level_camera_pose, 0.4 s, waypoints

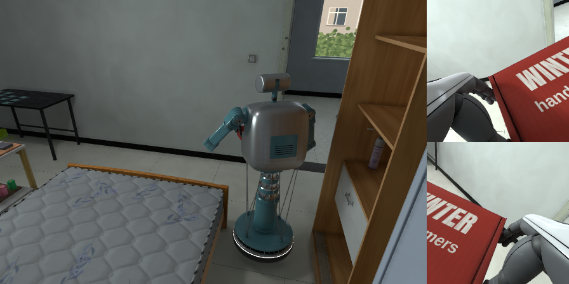R 461 887 2059, -33 94 -6, -18 0 98, 76, tips 11 3 125, 17 93 125, 4 95 126. L 221 888 2003, 29 95 9, 30 1 -96, 77, tips 11 -3 124, 17 -93 126, 4 -95 125. Base. Camera 1118, 1 44 90, 100 -1 0
R615722765467594494482500598076t500500500i500500500m500500500 L555722751529595509530501404077t500500500i500500500m500500500 B500500500

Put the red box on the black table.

R614722764466594494481500598081t504496500i504502500 L556722751530595509528500404081t504503500i504498500 B603446569
